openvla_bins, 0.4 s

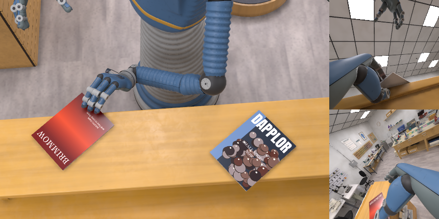R -441 -346 1718, 31 95 8, -95 30 12, 154, tips 26 -17 196, 37 167 198, 7 168 200, -22 168 194. L -310 -11 1943, -53 79 -30, 5 38 92, 35, tips 27 -44 198, 37 -104 200, 7 -104 199, -22 -105 193. Camera 1778, -5 -38 -92

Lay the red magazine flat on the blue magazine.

128 128 128 128 128 128 255 128 128 128 128 128 128 128 128 128 128 128 128 128 128 128 128 128 128 39 128 124 128 128 134 128 128 133 128 128 134 128
